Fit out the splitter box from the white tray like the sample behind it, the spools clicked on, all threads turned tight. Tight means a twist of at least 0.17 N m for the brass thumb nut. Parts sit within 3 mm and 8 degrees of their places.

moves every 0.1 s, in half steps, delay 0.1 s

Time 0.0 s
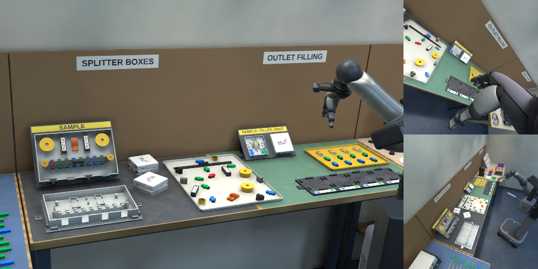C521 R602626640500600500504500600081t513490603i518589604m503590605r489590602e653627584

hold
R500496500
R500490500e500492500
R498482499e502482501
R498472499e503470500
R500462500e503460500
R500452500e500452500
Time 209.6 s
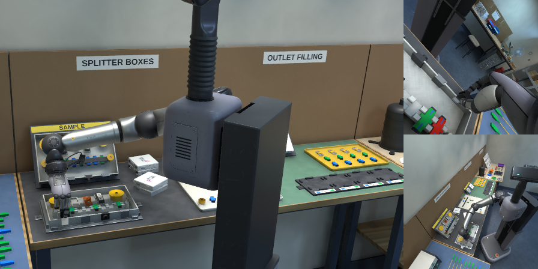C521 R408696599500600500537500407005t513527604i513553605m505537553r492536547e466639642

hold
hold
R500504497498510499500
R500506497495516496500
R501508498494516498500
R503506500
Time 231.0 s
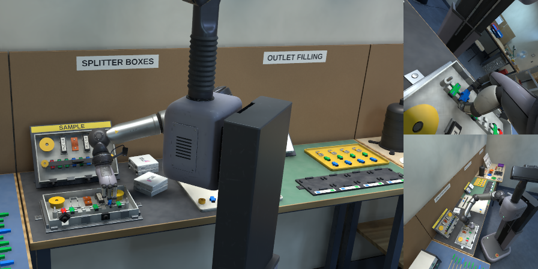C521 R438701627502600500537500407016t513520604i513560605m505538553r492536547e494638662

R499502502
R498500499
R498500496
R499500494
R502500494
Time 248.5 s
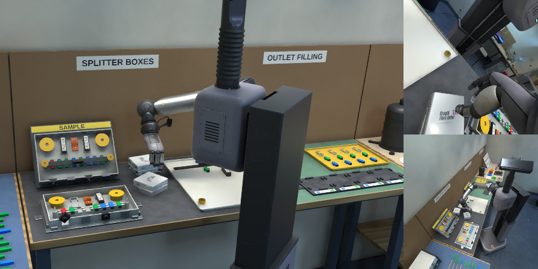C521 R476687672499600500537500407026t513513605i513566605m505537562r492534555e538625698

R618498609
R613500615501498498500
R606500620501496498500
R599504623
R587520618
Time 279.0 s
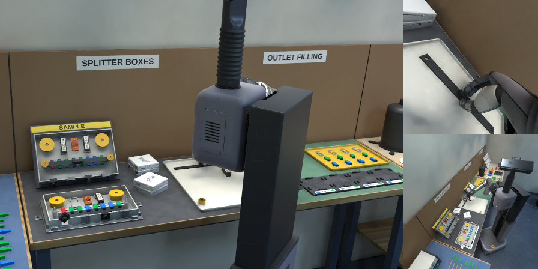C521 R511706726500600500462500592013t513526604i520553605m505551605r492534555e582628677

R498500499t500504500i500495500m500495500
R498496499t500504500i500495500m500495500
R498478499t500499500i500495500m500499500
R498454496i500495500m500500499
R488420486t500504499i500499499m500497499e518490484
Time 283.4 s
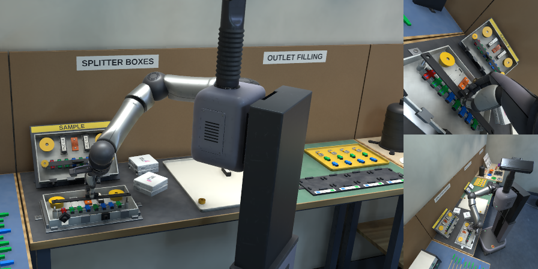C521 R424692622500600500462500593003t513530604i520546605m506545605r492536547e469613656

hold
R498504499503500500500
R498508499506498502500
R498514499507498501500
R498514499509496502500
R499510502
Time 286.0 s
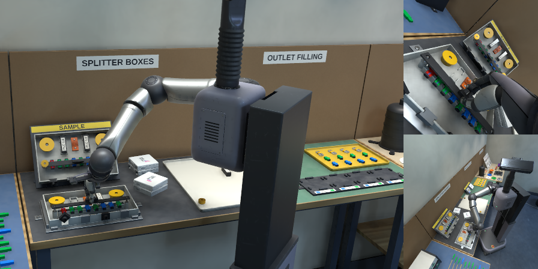C521 R423696622499600505461495592003t513530604i520546605m506545605r492536547e468615653

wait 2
R500504500
R501510498
R501514498
R501514498t500509497i499496498m499494497
R500510500t500503499i500499499m500498499
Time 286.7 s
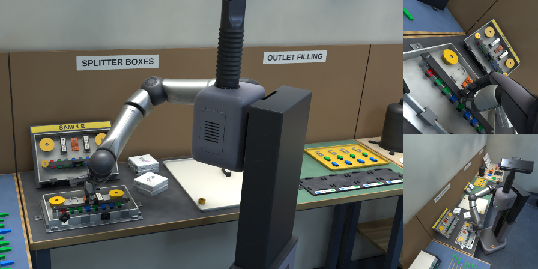C521 R423698622499600505461495592003t513530604i520546605m506545605r492536547e467616653

R500506500t500499500i500501500m500501500
Rt500498500i500502500m500502500
R501502498t500497500i500503500m500504500
Rt500496500i500504500m500505500
Ri500506500m500508500r500499504
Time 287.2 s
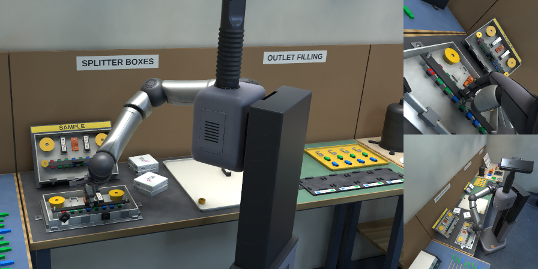C521 R423699622499600505461495592009t513527604i520548605m506548605r492536547e467617652

Rt500499500r500498505
Rm499503500r500498506
R503486500r500499505
R504464501500502500500r500500504
R520444516500510500500m500499500
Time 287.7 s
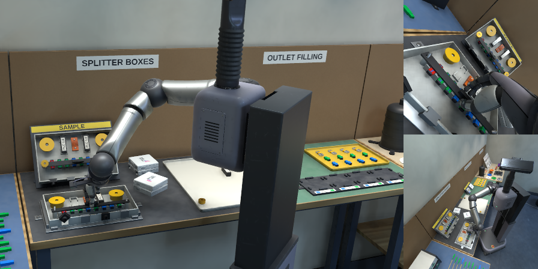C521 R423698622499600505461495592017t513525604i520554605m505554605r492534553e468616653

R548434539500522500500e521464557
R580444564499534502500t499492500i500508500m500507500e531466576
R603464582500544503500m500508500e544480589
R617484594500550503500e553486594
R623494599500552500500t500497500
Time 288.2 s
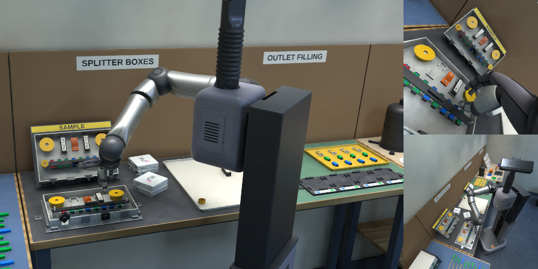C521 R437688633499600505480495598029t512519605i520560605m505560605r492534555e475610668

R627498601500554500500e565470582
R627500601499556502500
R621500604499558502500
R614500611497560500500
R603500621497560500500
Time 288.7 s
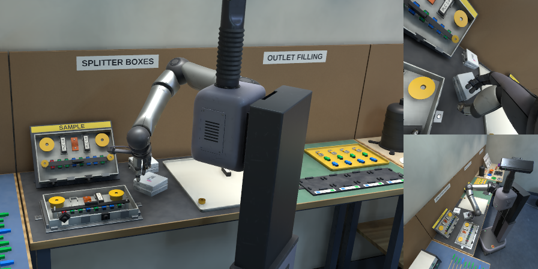C521 R463687655499600504520497598032t512517605i520562605m505562605r492534555e492605686

R597500626500560500500e635496574
R595500625500558500500
R598500621500554500500
R605498615499550502500
R614498607499548502500
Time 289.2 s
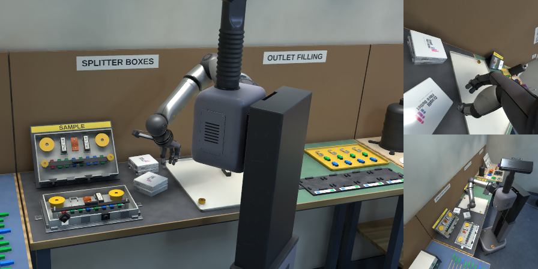C521 R484687682500600502559498581032t512517605i520562605m505562605r492534555e523604699

R625500597500548500500
R631500586498546499500
R636500573498546499500
R642502559498546499500e678570437
R639514550500546500500e645564427
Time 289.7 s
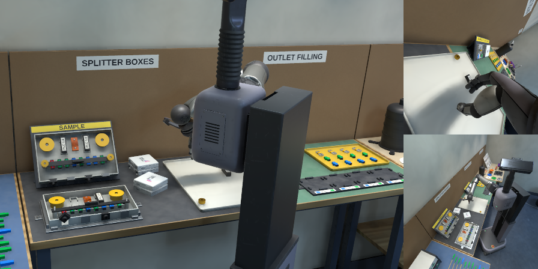C521 R511687702499600501583500556032t512517605i520562605m505562605r492534555e562614694

R628532548501544498500
R598548540501536498500
R562556529500524497500
R530550517498512499500
R509532507
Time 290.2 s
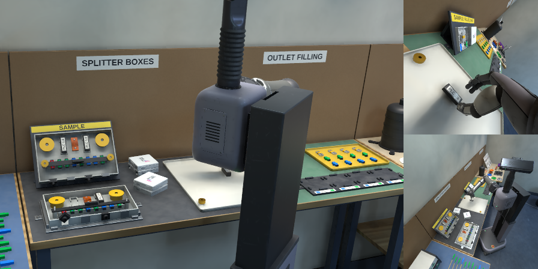C521 R533696710500600500595500532032t512517605i520562605m505562605r492534555e575619686

R502516501500502500500
R498506499
R498502499
hold
R498500499
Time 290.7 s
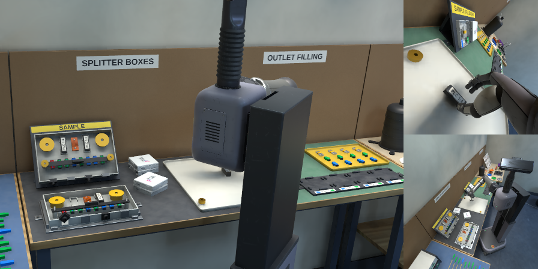C521 R534699711500600500595500531032t512517605i520562605m505562605r492534555e574618687

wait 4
R497498498
hold
hold
hold
R498502503
R497506508
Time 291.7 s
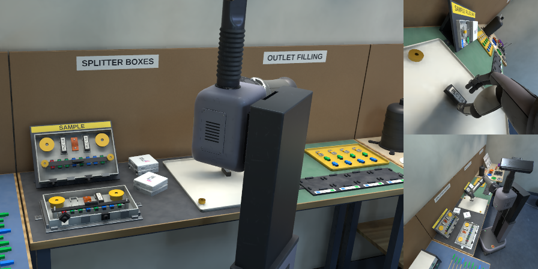C521 R533699711500600500595500531032t512517605i520562605m505562605r492534555e573618687

R495516509
R497522508500502500500
R496526505
R499526502t500505500i500497500m500496500
R498520499t500506500i500496500m500495500
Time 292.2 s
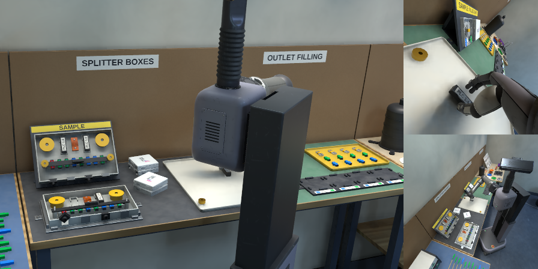C521 R533704713500600500595500530031t512518605i520561605m505561605r492534555e569617690

R498514499t500506500i500496500m500495500
Rt500505500i500496500m500495500
Rt500504500i500496500m500495500
Rt500504500i500496500m500495500
R500496497t500504500i500496500m500495500
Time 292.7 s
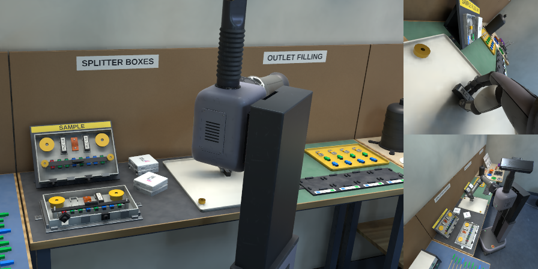C521 R533706713500600500595500530017t513525605i520555605m505554605r492534555e567616692

R498476499t500499500i500496500m500500499
R494450495500496500500i500496500m500501499
R472420483500480500500t500506498i499499500m500497499
R444404471501460498500t501513497i499498499m500494499r500500498
R403416468501438498500t502517495i499497498m500493498
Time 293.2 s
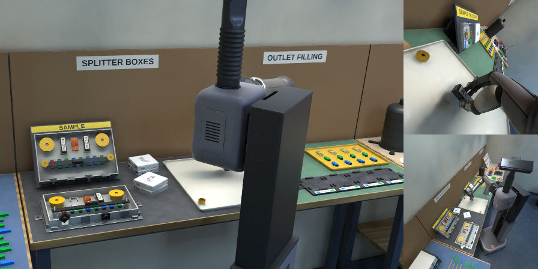C521 R529695711500600499592500539015t512526604i520553605m506553605r492534555e573618688

R367442471501424498500t502514496i499495498m499493497r500500497
R344470471500416500500t501513496i499494498m499492497
R338488463500414500500r500500498
R341494450500414500500r500500498
R346498436500414500500
